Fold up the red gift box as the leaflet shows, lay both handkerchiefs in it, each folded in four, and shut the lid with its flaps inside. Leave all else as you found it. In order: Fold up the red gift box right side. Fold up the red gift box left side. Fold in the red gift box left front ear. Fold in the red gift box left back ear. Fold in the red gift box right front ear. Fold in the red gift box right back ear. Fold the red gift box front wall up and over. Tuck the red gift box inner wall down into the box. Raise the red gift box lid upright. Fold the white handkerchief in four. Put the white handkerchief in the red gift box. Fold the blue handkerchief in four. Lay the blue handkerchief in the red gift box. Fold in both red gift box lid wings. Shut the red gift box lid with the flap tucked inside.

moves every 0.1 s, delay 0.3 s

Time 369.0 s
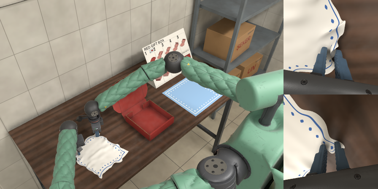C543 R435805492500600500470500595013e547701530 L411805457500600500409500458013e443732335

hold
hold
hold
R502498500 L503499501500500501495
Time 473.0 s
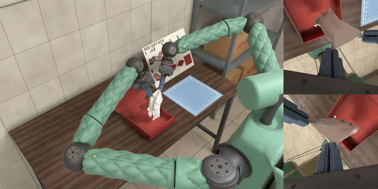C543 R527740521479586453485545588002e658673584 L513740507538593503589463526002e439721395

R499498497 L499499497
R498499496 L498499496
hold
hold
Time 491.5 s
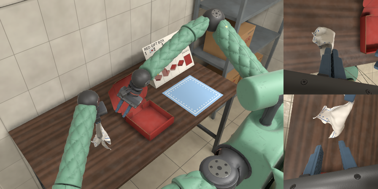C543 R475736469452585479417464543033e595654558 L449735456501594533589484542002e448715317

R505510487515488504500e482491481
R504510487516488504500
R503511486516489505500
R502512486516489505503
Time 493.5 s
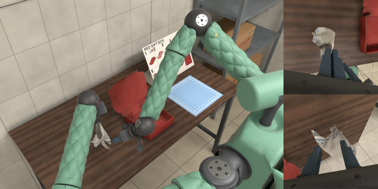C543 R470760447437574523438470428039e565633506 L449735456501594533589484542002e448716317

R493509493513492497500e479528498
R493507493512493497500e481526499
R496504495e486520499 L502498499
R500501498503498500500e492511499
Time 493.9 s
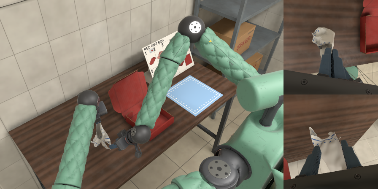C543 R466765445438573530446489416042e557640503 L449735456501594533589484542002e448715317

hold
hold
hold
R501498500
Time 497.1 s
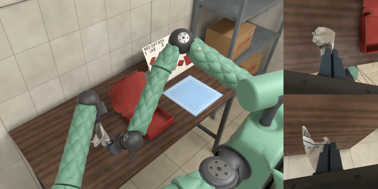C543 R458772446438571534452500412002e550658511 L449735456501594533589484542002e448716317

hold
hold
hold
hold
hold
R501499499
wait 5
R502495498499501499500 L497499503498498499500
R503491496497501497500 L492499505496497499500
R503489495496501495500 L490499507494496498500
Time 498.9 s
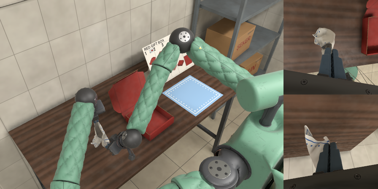C543 R458769444442574532451499413002e551657512 L446735458502596528587484546002e446716321

R503487495496502494500 L491500506494495498500
R502488496496502495500 L491500506494496497500
R502488497496502495500 L492500506495497496500
R502487497496502494500 L492501505495498495500
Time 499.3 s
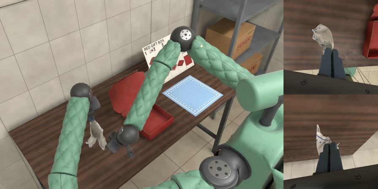C543 R459765442449581530448498414002e552656514 L441736460504598520583486553002e444715328

R501487497495502494500 L493501505494498494500
R501486497495502495500 L493501505494498494500
R501487499495502495500 L493502505495498495500
R501487498495502495500 L494503505495498494500
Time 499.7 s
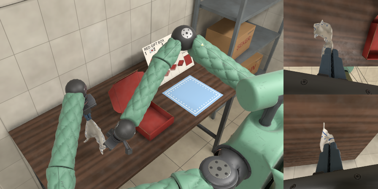C543 R459761441456586526446498416002e554656516 L436737462509599513580485558002e442715335

R501487498495502494500 L494503505494498494500
R501487498495502494500 L494503505494498494500
R500487498495502495500e496508501 L495503504494498495500e497501517
R500487499496502495500 L496504503495498495500e497500516
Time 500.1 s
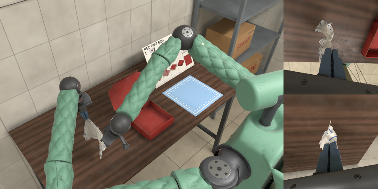C543 R459756440464591521443496418002e555657518 L433738464518598505577483562002e440716341

R501488499496501495500 L496503503495498495500
R500488499496501495500 L497504503495498494500
R499488500496502496500 L497504504495498494500
R499489501496502496500 L497504503496499495500
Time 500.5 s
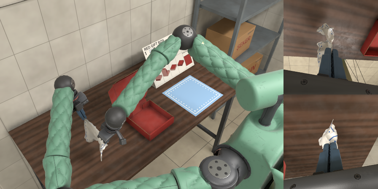C543 R459751440472595516441496420002e555658520 L430740466526597498574482565002e439716347

R500490501496502496500 L499503502496499496500
R501493500 L500501501
hold
R502498499500500500500
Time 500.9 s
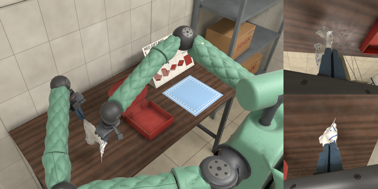C543 R458747440479597511439495421002e555660522 L428743468534594492570480568002e438717352

hold
hold
hold
R501499501
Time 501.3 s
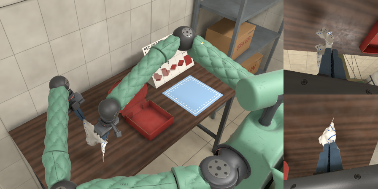C543 R458746439481598509438495422002e555660522 L428744468536593490570481569002e438717353

L501499500
hold
hold
hold
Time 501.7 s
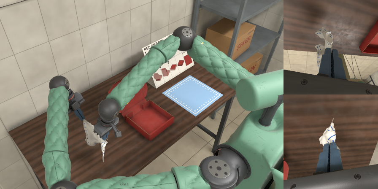C543 R458746440481598509438495422002e555661522 L428744468536593490570481569002e438717353

hold
R501499505500498500500 L497498501499496501500e499495505
R500499510500496500500e497509503 L492498501498493502500e499487504
R499498513500495501500e500509507 L490498501497491504500e500489504
R499498513500495501500e499511507 L491500501497490504500e499496505
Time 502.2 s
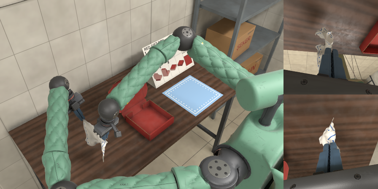C543 R458746440481598509438495422002e555661522 L427744468536593490569481569002e438717353

R499499513500495501500 L490500501497489504500
R498499514500495500500 L488500501498489504500
R498499515500494500500 L489500500498489504500
R498500515500493500500 L490500500498488504500
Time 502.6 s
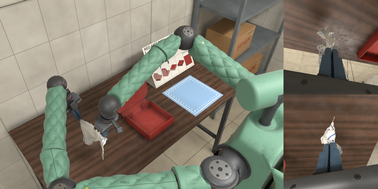C543 R457746445480598507444495417002e557662526 L423744468533594491560487579002e438713353

R498500517500493501500 L489500500498487504500
R497500518500493501500 L489501500498487504500
R496500518501493501500 L490501499498487504500
R496501518501493500500 L490501499498486504500
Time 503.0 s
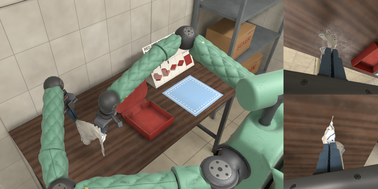C543 R455746451479598506452495413002e559664530 L417745469529595493547492588002e438712353

R495501519500493500500 L490501499498485504500
R495501520500492501500 L490502499498485504500e500498503
R494501520500492501500e500516509 L491502499498485503500e500499503
R494502521500492501500e499515508 L491501498499484503500
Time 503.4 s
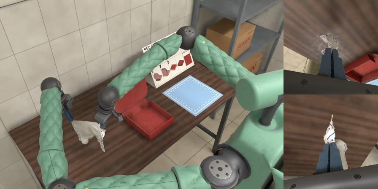C543 R453747459479598504460495408002e561667535 L412746468525597496529497596002e438712352

R492501521499491500500 L491501498499484502500
R492504522499491500500 L492504497499483502500
R490503523498491499500 L492503498500483501500
R490503523497491499500 L493503498500482500500
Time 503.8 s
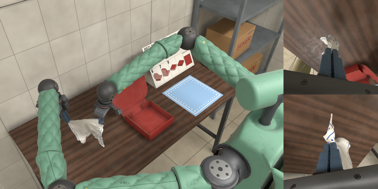C543 R450748467477597501471495404002e563671540 L408748468522598499507500600002e438711350

R489504522497490499500 L494503498500482500500
R488504523497490500500 L495504497500482500500
R488505521498490500500 L496504497501482500500
R488506521498491500500e494518499 L497506497501482499500e500503498
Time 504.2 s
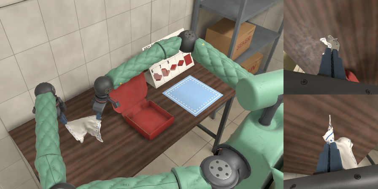C543 R445750476479598495484492402002e564678544 L404750467521598503482501598002e439712348

R488507519498491500500e490523497 L498506497501482499500
R487507519499491501500 L500507497501483500500
R487512517501491501500e491521495 L502511497501482501500e501513494
R488514516502492502500e487520492 L503514497502482502500e503515492
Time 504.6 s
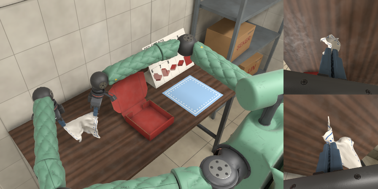C543 R439754485481598489498488401002e564685547 L402753466520597509458500591002e439713344

R491515511502493502500 L503516496503485503500
R496516506502495502500 L505515495505490504500
R505513496504498504500 L510513492505495505500
R514511488505500505500 L515511486506498506500
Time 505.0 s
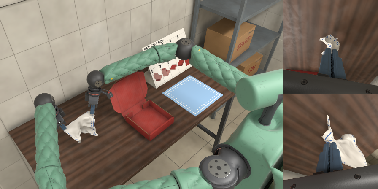C543 R433759492481597487510489401002e562691547 L402758464515597516436497577002e441716339

R519509482506501506500 L519509483506499506500
R521508481506501507500 L520508481506499505500
R520509482506501506500 L520509481505499505500
R519509483505501505500 L519509483505499505500
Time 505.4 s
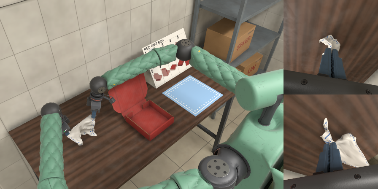C543 R435765490476597492513495401002e563693548 L406765461507597525431486572002e443719329

R517509484505501505500 L517509484505500505500
R518509484505501505500 L517508484505500504500
R518509484504500504500 L517508484505499504500
R517509484504500504500 L517509484504499504500
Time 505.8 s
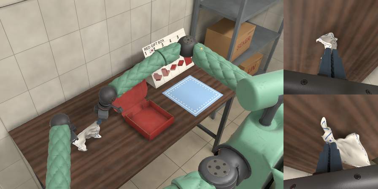C543 R443769483468595500512504401002e565689549 L414769453499595532432476569002e449720315

R516510485504500504500e493498492 L517510485504499504500
R516511485504501503500 L516511486504500504500
R516511486504501503500 L516512486504500503500
R515513487503501503500 L515512486503500503500
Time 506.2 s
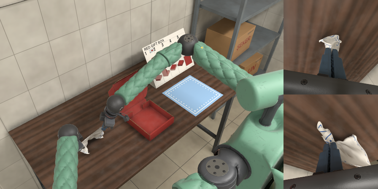C543 R450774476462592506511511401002e566686549 L420773446493592538433468567002e454720304

R515513487503500503500 L514513486503499503500
R514513487503500503500 L514513487503499503500
R513513488503500503500 L513513487503499503500
R513514488503501503500 L513513489503500503500
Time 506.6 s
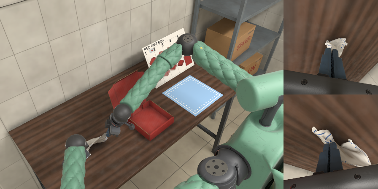C543 R455779470458590511509516402002e564684547 L426779440489590542434461565002e460720295

R512513489503501503500 L512512490503500503500
R512514490503500503500 L511513490502500502500
R511514491503500503500 L511514490502500502500
R511514491 L511514491502500502500
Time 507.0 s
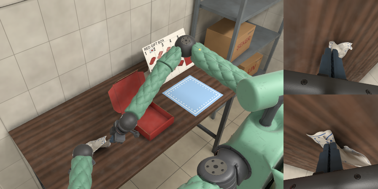C543 R461786465454587515507521403002e562685545 L431785436484587546436455562002e465719288

R510513491502500502500 L511514491502499502500
R510513492502500502500 L509513491502499502500
R509513492502501502500 L508513492502500502500
R508513493502501502500 L509512493502500502500
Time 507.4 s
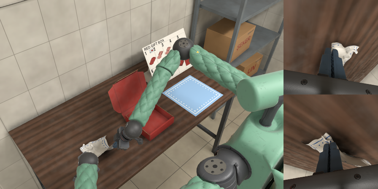C543 R465792461451585518506524403002e559688543 L435791432482585549437452561002e468719284

R508512493 L509512493
R508512493501500501500 L508512493501500501500
R507511494501500501500 L506511494501500501500
R507510495501500501500 L506509495501500501500
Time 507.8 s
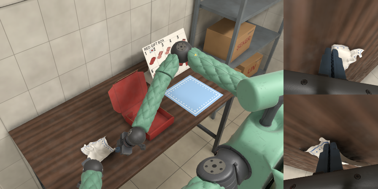C543 R468798459449583521505527404002e557691541 L438797429479583551438448559002e471718281

R504505497 L505505497
R502501499
hold
hold
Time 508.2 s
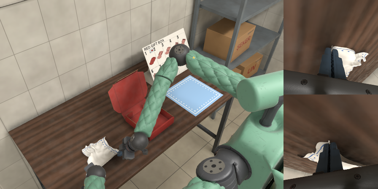C543 R470803456448582522505528404002e555695539 L440802426478583552438447558002e472718279

hold
R503496499500500500510 L502496499500500500508
R505494498500500500514 L502494497500500501514
R506492498 L503491496
R507489498500500500511 L504489494500500500521
R511481496 L505482490
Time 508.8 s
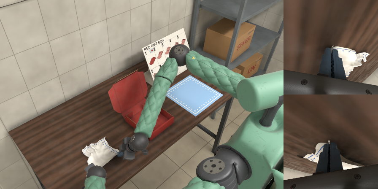C543 R470803456448583522505528404002e554695539 L441802426478583552438447558002e473717279

R515474495498501498507 L506475486498500498507
R514472497495501494500 L504472488494500496500
R510475501492502490508 L501474492490500493508
R505479504490502488500 L498478497487501491500
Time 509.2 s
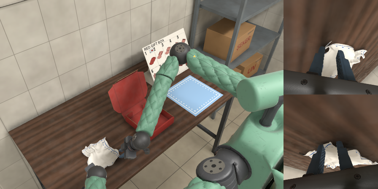C543 R473799455448583522505528404025e556692539 L441798423478583552438447558025e475715276

R502479506489502487507 L496479499486501490507
R499480508489502487500 L493481502487501490500
R496481511490502487507 L491481505487501491507
R492485513490502488500 L488484510487502491500
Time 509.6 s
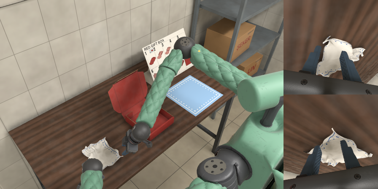C543 R477788455459590514505518402040e561687544 L442788419486590542435460564040e476714276

R487487518490502488506e501513505 L484487515487501491506e468509542
R482492522490502489500e500522506 L479491520488501492500e467508547
R480495523491502490500 L478493522489501493500e469507547
R488498515 L487497514
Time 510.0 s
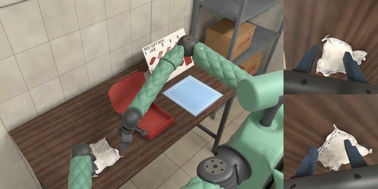C543 R475781459477597501504502400054e566688550 L438781421500597524432482571054e467718285

R495497506 L496497506
hold
R503497498500500500500 L503497498500500500500
R502498500
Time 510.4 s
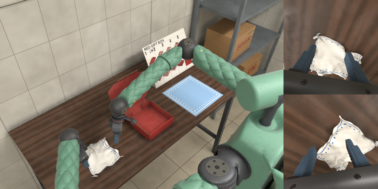C543 R467780467490599490501490401060e567694552 L429779429510599510432500573060e456720301

hold
L500500501
hold
L501498499
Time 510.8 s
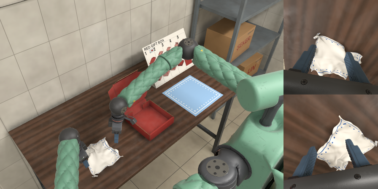C543 R467779467490599490501490401060e567694552 L430778429510599510432500573060e456720301

L501498498
R501498499
hold
hold
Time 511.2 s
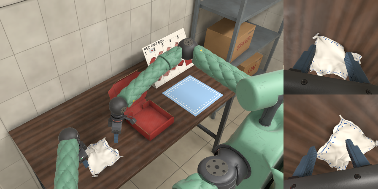C543 R467779467490599490501490401060e567694552 L429779429510599510432500573060e456720301

hold
R501503497501501500500 L501503507499503501500
R500508493502501499503 L500508513499506502503
R499512491502501498500 L499512517499509503500
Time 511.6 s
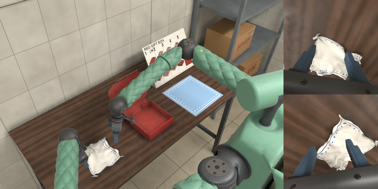C543 R467779467490599490501490401060e567694552 L429779429510599510432500573060e456720301

R499512491502501498500 L498512518499509503500
R499513490502501498500 L499512520498510503500
R499512490502501498500 L499511519498510503500
R499513489502501498500 L499512520499510503500
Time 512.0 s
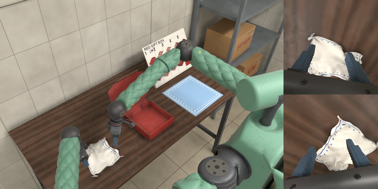C543 R466783464492599492500492400063e564695550 L428783434508599507439499579063e454722306

R499513490502501498503 L498513519499510503503
R499513489502501498500 L499513520498510503500
R499513490502501498500 L498513520498510503500
R499512491502502499500 L499512519499510502500
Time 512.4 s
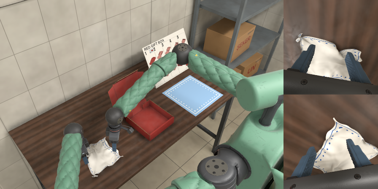C543 R465789460495600495498495400066e559698545 L427789442505600504451499587066e449725315

R499512491502501499500 L499512519499510502500
R499511491502501498500 L498510517499509503500
R499511491502501498503 L499511516499508503503e493505524
R500513495 L500513509
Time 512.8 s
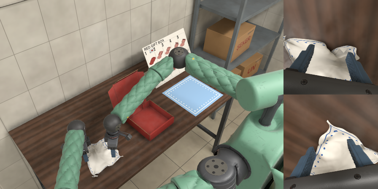C543 R464795456498600498496498400066e554700540 L426795450503600501464500593066e446728324

R501515498 L501514504
R502510500 L501509500
Re496504495
R501498500500500500497 L502498500500501500497
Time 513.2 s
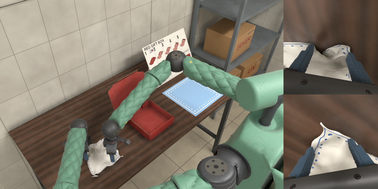C543 R464801453500600500495500400069e551703536 L425801455500600500472500596069e443729331

R501498499500500500496 L502498500
R501498500500500500508
R501499501500500500503
hold
